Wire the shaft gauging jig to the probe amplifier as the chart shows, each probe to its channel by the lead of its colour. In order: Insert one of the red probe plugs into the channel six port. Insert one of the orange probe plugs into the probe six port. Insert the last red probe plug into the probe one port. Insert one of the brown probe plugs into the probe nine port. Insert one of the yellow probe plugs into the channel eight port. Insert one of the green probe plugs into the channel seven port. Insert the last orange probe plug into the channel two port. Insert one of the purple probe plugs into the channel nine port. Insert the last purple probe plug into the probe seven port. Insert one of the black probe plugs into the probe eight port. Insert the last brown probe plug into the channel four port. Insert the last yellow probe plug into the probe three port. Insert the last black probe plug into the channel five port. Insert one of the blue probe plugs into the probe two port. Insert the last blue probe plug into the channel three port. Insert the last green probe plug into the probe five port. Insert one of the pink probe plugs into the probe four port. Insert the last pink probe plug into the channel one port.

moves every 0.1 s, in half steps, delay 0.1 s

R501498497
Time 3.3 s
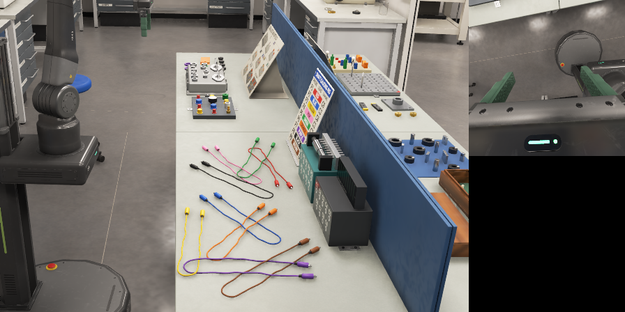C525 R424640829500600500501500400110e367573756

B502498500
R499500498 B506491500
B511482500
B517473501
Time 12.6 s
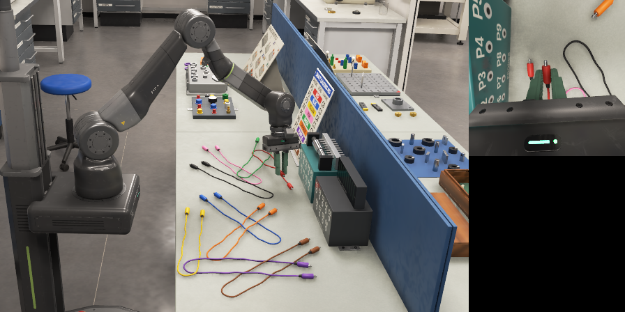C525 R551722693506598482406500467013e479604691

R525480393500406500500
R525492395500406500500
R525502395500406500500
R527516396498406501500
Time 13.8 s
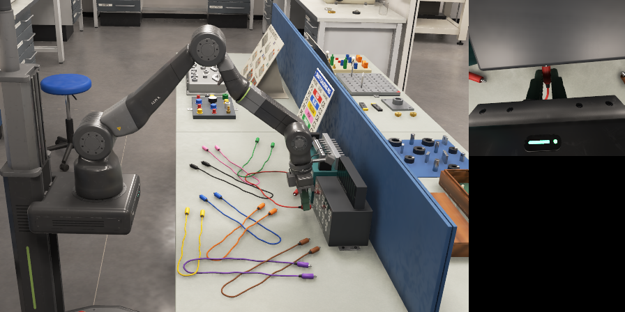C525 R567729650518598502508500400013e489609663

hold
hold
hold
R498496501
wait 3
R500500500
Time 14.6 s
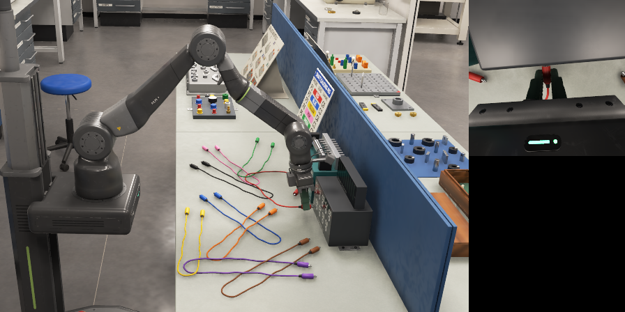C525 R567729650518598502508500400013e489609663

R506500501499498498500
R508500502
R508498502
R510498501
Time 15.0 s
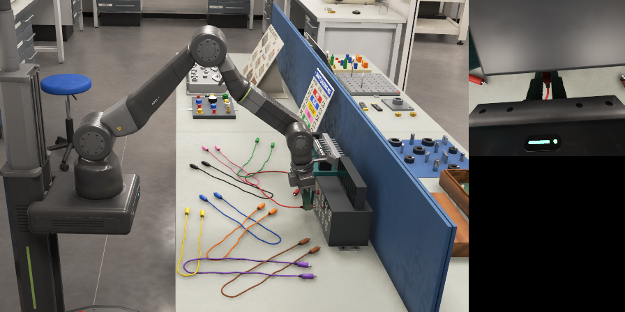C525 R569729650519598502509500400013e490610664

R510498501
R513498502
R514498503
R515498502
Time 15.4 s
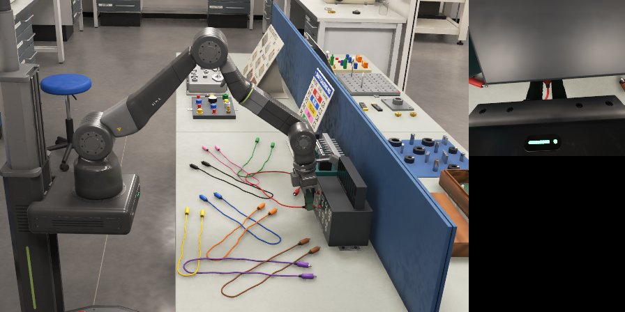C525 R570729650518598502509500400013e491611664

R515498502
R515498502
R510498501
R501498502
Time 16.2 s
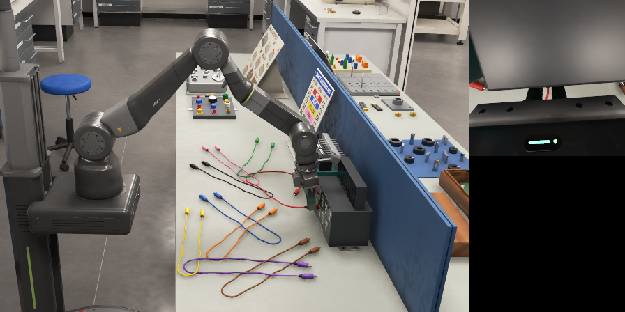C525 R572729650519598502509500400013e492611664

hold
R497498499500500500500
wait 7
R497498499500500500512
hold
hold
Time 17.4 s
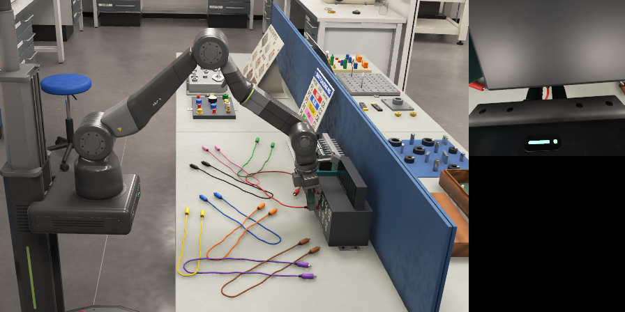C525 R572729650519598502509500400013e491611664

hold
hold
R496490500
R489480502500498500500
R471466502500484500500
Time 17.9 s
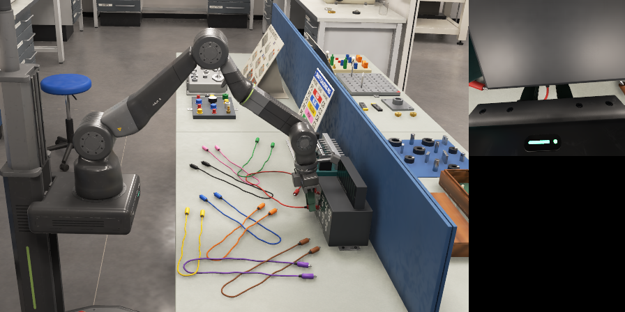C525 R571729650519598502509500400025e491611664

R450460503500468500500
R425472504500446500500
R410494506501428502500
R409506505501424502500
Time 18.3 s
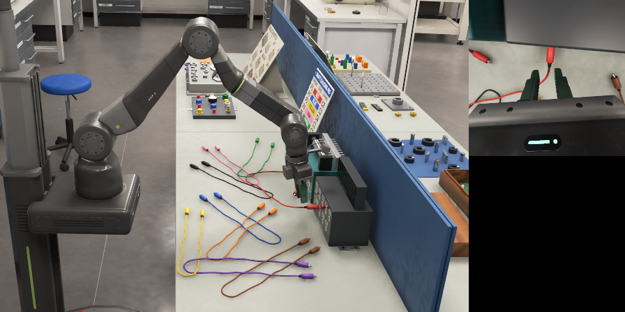C525 R562722651518598506531500405025e483602663

R416508505500432500500
R435506505500448500500
R457504503500464500500
R478502502500482500500
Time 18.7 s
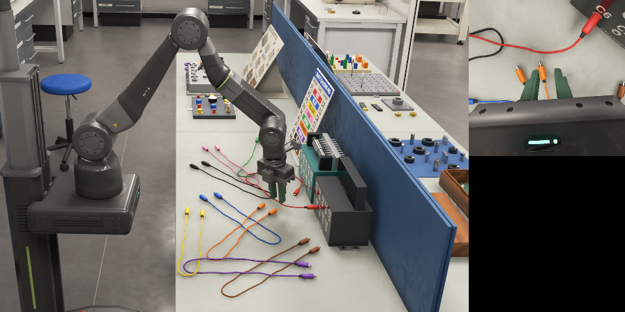C525 R545724652513598514572500431025e477597660

hold
hold
hold
R499504498
R497512499
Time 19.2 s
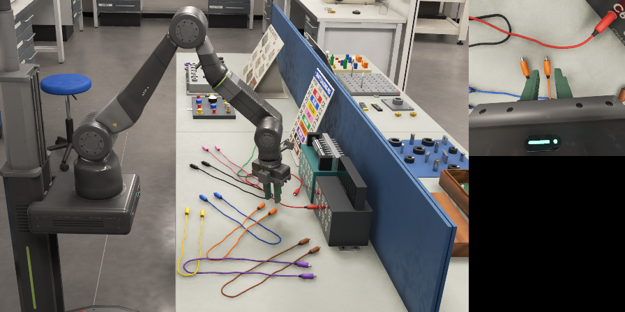C525 R542724652512598515577500437025e476596660

R498524501
R498532501
R500536500498500501500
R498534501
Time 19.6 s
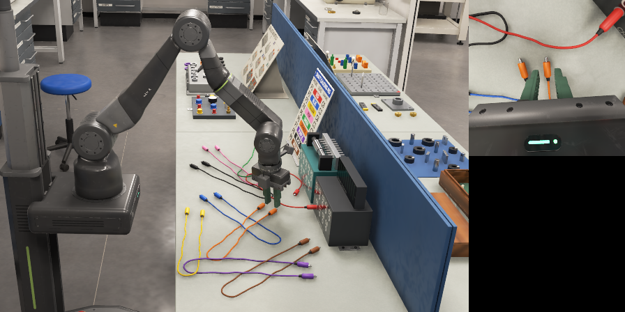C525 R542729652512598515577500437025e479599660

R498526501
R498518501
hold
hold
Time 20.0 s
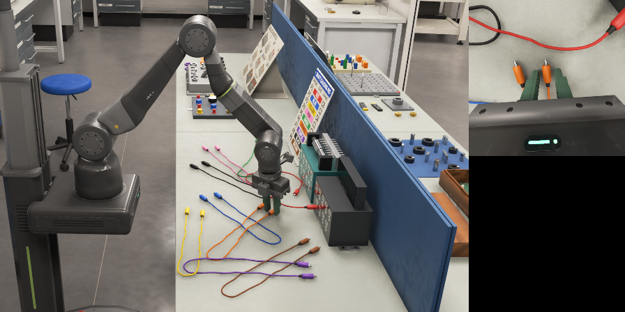C525 R542735652512598514577500437025e483602660

R497498499500500500476
hold
hold
hold
hold
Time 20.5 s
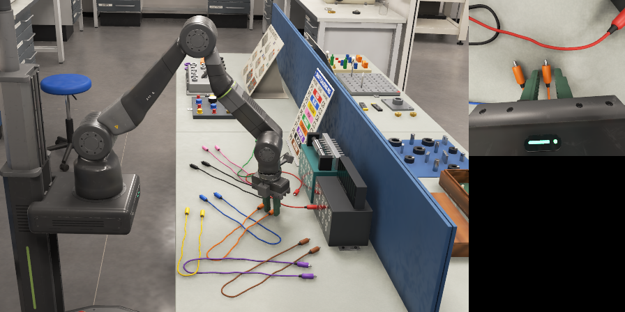C525 R542735652512598514577500437016e483602660

hold
hold
hold
hold
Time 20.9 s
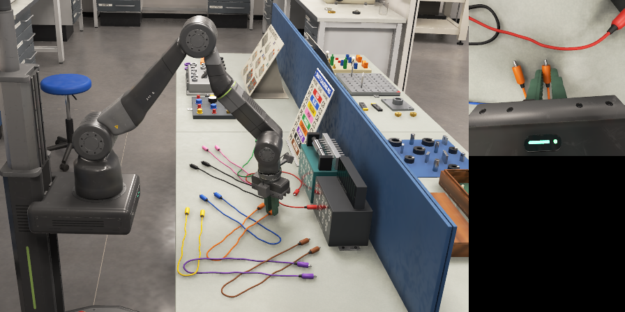C525 R542735652512598514577500437013e483602660

R500486500
R500472504
R503450524500508500500
R509438549500518500500
R518450583500532500500
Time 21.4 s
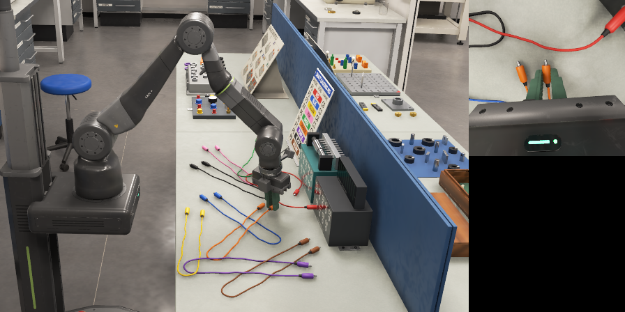C525 R542732653512598514577500436013e480599662

R525472609502542499500
R529486623502546499500
R527490624502546499500
R526492622502546499500
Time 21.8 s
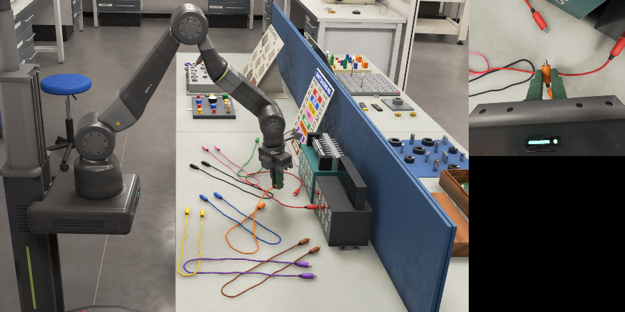C525 R548723675515598510555500417013e476597674

R528492621501548497500
R530498620502548499500
R532506612502544499500
R534522578502530499500
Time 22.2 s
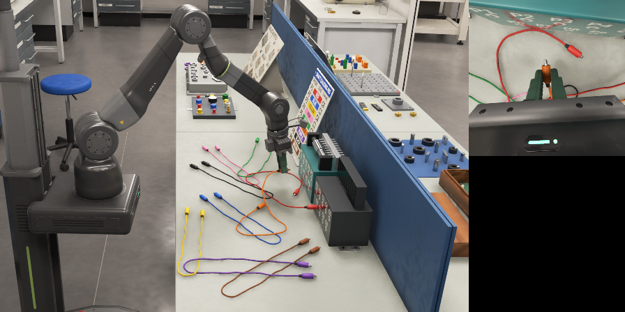C525 R554722701519598504524500403013e476601689

R533536538502514499500
R523534511502506499500
R513520502
R503506498
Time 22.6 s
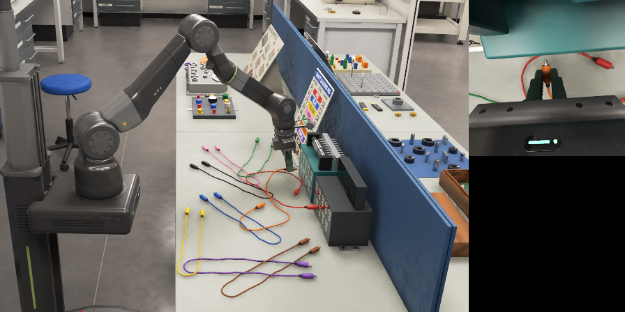C525 R560727712519598502510500400013e481609697

R501500497
hold
hold
hold
hold
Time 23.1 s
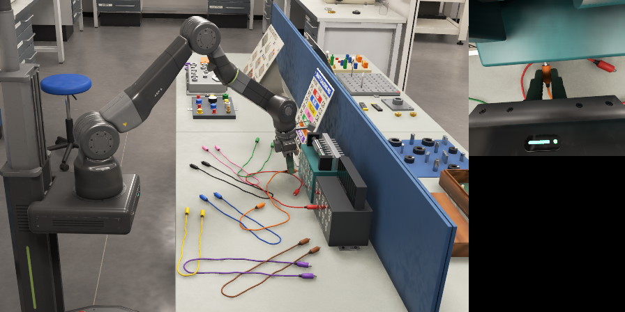C525 R562729712519598502509500400013e482610697

R498498497
hold
R498498497
hold
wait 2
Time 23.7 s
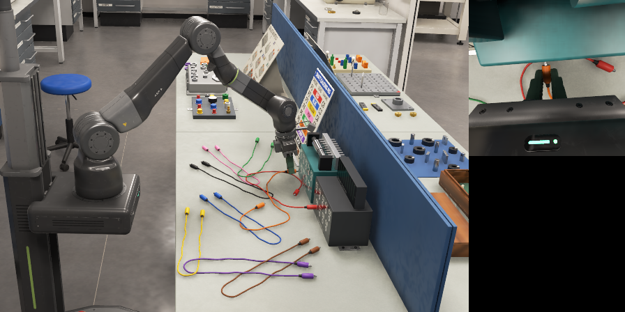C525 R561729712519598502509500400013e482610697

hold
R499498498498500501500
R502498499499500503500
R503498501500500504500
R502496499500500507500
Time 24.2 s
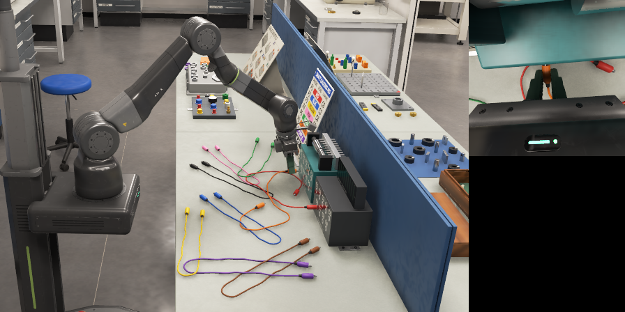C525 R562729712518598502509500400013e483610697

R506496499
R508498497
R509498499
R509498499
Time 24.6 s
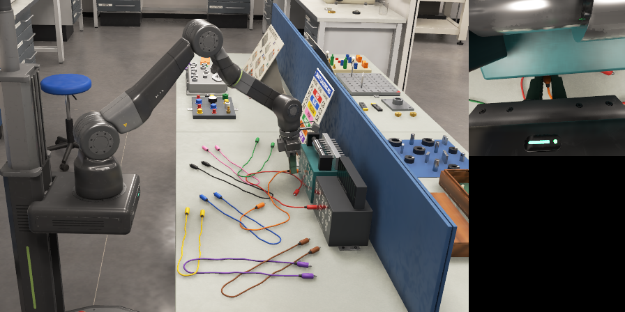C525 R564729712515599501509500400013e484612697

R512498500
R513496499
R514496501
R514496501
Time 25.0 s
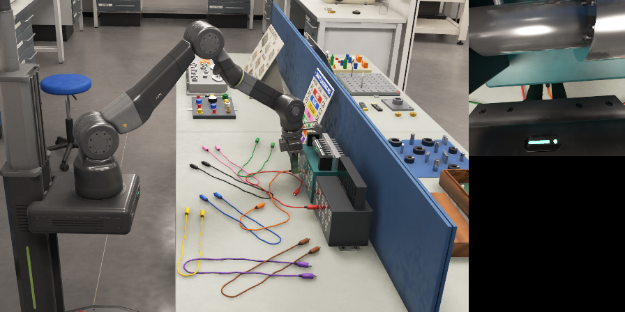C525 R565729712514599501509500400013e485613697

hold
hold
R502496499
R496496498
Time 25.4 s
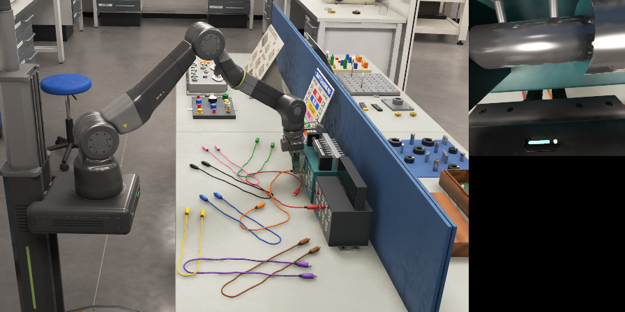C525 R566729712514599501509500400013e486614697

R494496499
R493496497
hold
R493496497
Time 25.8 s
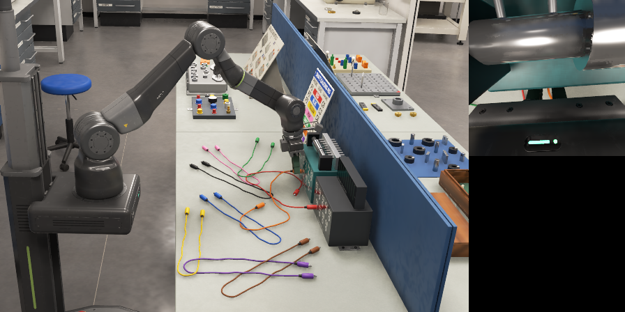C525 R566729712516599502509500400013e485613697

hold
hold
R496498498500500500500
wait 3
R499498498
hold
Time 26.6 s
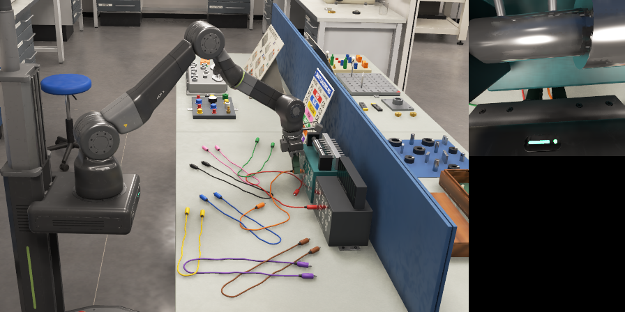C525 R566729712516599502509500400013e485613697

hold
hold
R499498498500500500511
hold
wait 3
